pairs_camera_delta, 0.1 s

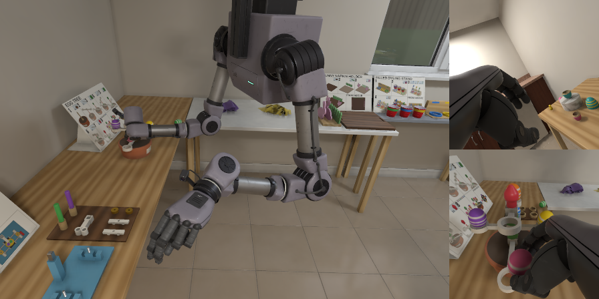R -450 -67 1259, -53 64 55, 31 -46 83, 37, tips 15 22 124, 23 74 125, 5 74 125, -12 42 56, -28 40 51. L -123 204 528, -41 91 -8, 23 19 95, 41, tips 15 -19 124, 23 -75 126, 5 -74 125, -11 -40 66, -27 -38 59. Base. Camera 733, 4 -87 -48

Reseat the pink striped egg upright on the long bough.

R: position x=-2 y=+5 z=+0 rotation rx=+2.9 ry=+6.0 rz=+3.9 grip=-15 thumb thumb_x=+1 thumb_y=+15 thumb_z=-3 index index_x=-1 index_y=-8 index_z=-1 middle middle_x=+0 middle_y=-6 middle_z=-1 ring ring_x=+0 ring_y=+0 ring_z=+0 little little_x=+0 little_y=+0 little_z=+0 | L: position x=+0 y=+0 z=+0 grip=+1 thumb thumb_x=+0 thumb_y=+0 thumb_z=+0 index index_x=+0 index_y=-1 index_z=+0 middle middle_x=+0 middle_y=-1 middle_z=+0 ring ring_x=+0 ring_y=+0 ring_z=+0 little little_x=+0 little_y=+0 little_z=+0 | base forward=+0 left=+0 turn_left=+0.0
